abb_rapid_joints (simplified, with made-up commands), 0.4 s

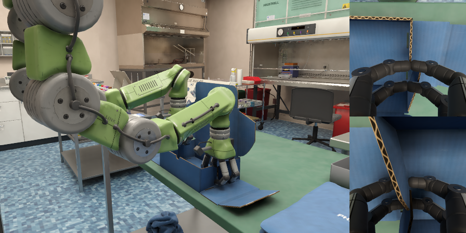R joints -11 -4 47 60 133 129 54, 511 -116 4, 2 0 -100, 0 100 0, 0, tips 18 -8 129, 18 8 130, -18 7 130, -18 -10 129. L joints -12 -8 66 51 127 138 49, 507 106 64, 0 0 -100, 1 100 0, 0, tips 19 10 131, 18 -3 129, -18 -6 131, -18 5 130. Torso joints 745. Base. Camera -12 -693 383, 52 83 -21, 84 -54 -1
T_ROB_R: MoveAbsJ [-10.7,-3.7,47.2,60.5,133.3,129.5,53.8], v10, fine, tool0;
T_ROB_R: g_MoveTo 0.0;
T_ROB_R: Set_thumb [18.3,-7.7,129.4];
T_ROB_R: Set_index [18.4,7.9,129.9];
T_ROB_R: Set_middle [-18.4,7.4,129.7];
T_ROB_R: Set_ring [-18.4,-9.7,129.4];
T_ROB_L: MoveAbsJ [-12.2,-8.3,65.8,50.6,127.1,138.3,48.7], v10, fine, tool0;
T_ROB_L: g_MoveTo 0.0;
T_ROB_L: Set_thumb [18.5,9.5,131.3];
T_ROB_L: Set_index [18.4,-3.2,129.4];
T_ROB_L: Set_middle [-18.4,-5.8,131.2];
T_ROB_L: Set_ring [-18.4,5.5,130.4];
Set_torso [744.5];
Set_base [0.0,0.0,0.0];

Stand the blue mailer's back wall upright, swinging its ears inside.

T_ROB_R: MoveAbsJ [-10.8,-2.5,44.8,59.4,134.8,127.1,55.1], v30, fine, tool0;
T_ROB_R: Set_thumb [18.4,5.2,120.2];
T_ROB_R: Set_index [18.4,-12.1,115.0];
T_ROB_R: Set_middle [-18.4,-12.9,116.0];
T_ROB_R: Set_ring [-18.4,11.8,114.6];
T_ROB_L: MoveAbsJ [-3.1,-11.4,72.4,49.5,127.4,142.7,37.1], v200, fine, tool0;
T_ROB_L: g_MoveTo 32.8;
T_ROB_L: Set_thumb [18.5,25.2,132.3];
T_ROB_L: Set_index [18.4,-24.6,130.5];
T_ROB_L: Set_middle [-18.4,-24.9,130.4];
T_ROB_L: Set_ring [-18.4,24.6,131.1];
Set_torso [748.6];
Set_base [-0.1,0.0,0.0];
